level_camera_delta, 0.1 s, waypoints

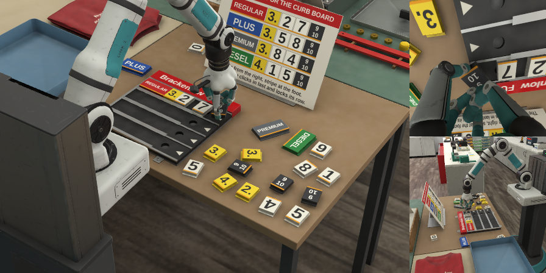R 46 1214 1633, 3 100 4, 18 -4 98, 50, tips 0 -37 149, -20 7 93, 18 25 148, -18 25 147, 13 4 121. Base. Camera 1280, 0 63 78, 100 0 0

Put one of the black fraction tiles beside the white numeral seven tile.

R494502514503532501486t500514495i500500500m499490497r501490497l502500498 B500500500
